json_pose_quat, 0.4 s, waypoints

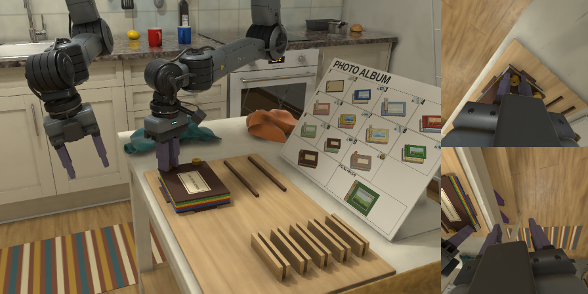R 342 -134 912, -7 20 -98, 33 -92 -21, 60. L 249 26 872, 0 0 -100, -76 65 0, 21. Base. Camera 1111 113 1283, -92 4 -40, 4 100 1
{"right": {"position": [0.342, -0.134, 0.912], "rotation": [0.103, -0.980, -0.171, 0.016], "gripper": 0.060}, "left": {"position": [0.249, 0.026, 0.872], "rotation": [0.001, 0.416, -0.909, -0.001], "gripper": 0.021}, "base": [0.000, 0.000, 0.000]}

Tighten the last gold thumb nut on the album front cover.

{"right": {"rotation": [0.102, -0.980, -0.171, 0.016]}, "left": {"position": [0.250, 0.026, 0.872], "rotation": [0.000, -0.044, -0.999, -0.001], "gripper": 0.000}}
